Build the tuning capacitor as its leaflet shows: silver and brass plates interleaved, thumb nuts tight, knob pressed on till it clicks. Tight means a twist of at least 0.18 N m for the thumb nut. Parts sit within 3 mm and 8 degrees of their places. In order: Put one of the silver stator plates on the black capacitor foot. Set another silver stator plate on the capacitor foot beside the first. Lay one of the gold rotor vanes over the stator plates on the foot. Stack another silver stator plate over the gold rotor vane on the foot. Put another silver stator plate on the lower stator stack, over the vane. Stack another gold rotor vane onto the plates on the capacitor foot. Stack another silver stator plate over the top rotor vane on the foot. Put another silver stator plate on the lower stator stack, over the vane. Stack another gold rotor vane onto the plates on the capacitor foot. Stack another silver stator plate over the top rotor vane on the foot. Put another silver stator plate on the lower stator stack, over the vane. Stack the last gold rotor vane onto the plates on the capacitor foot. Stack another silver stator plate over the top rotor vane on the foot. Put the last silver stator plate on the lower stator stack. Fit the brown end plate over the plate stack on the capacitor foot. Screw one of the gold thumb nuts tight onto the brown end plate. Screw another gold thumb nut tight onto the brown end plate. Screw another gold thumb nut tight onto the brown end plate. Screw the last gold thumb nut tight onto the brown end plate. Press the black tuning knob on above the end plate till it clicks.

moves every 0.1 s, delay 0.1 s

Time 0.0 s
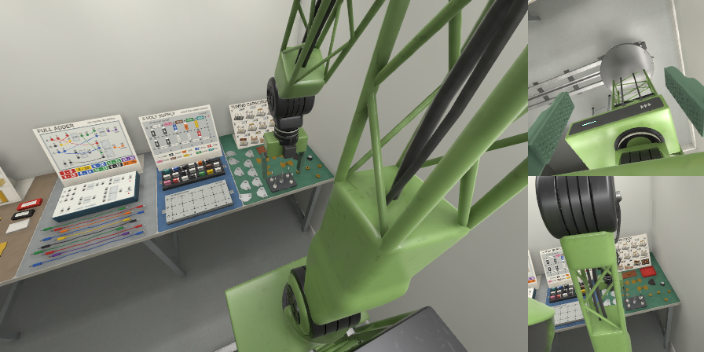C548 R514617357500600499597500526104e532464286 E479548

hold
B500503496
B500512485
B500524470
B500535456
B499544445
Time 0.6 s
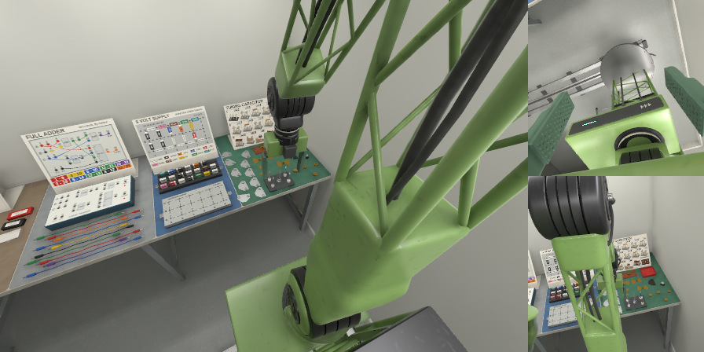C548 R514617357500600499597500525104e532464286 E479548

B496552436
B493557430
B490558427
B487557428
B485553432
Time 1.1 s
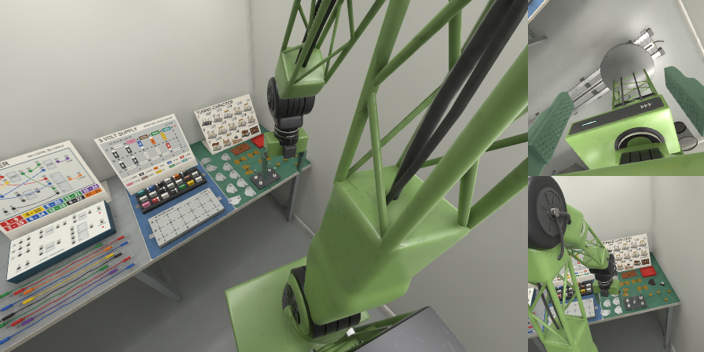C548 R514617357500600499597500525104e532464286 E479548

B484546438
B485538448
B487528460
B491517474
B496507489
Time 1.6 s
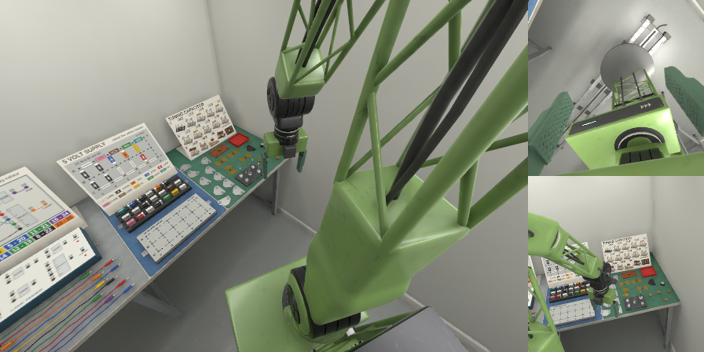C548 R514617357500600499597500525104e533464286 E479548

hold
hold
hold
hold
hold
E507499
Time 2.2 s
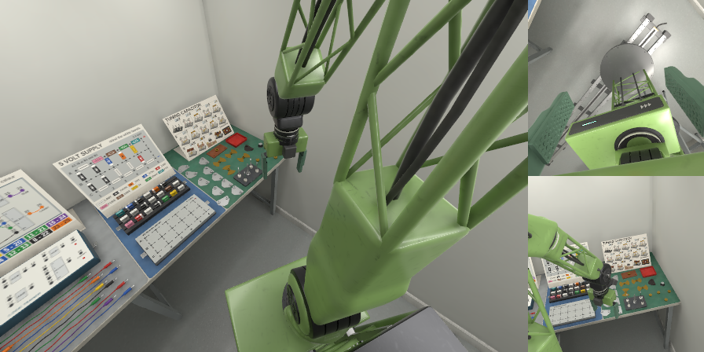C548 R514617357500600499597500525104e532464286 E479548

E529494
E556488
E575484
E571485
E548490
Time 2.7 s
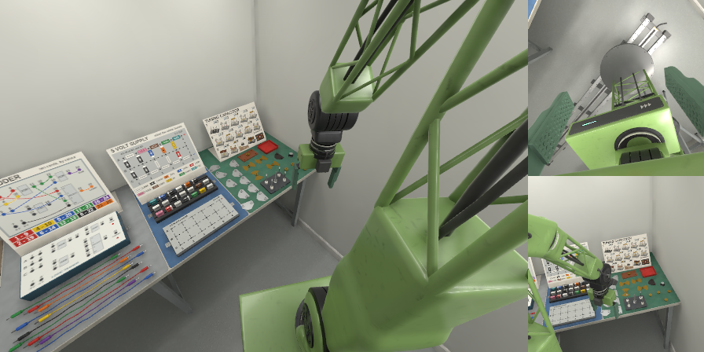C546 R538617352500600499600500507104e542465279 E489546

hold
hold
hold
hold
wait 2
R497503507
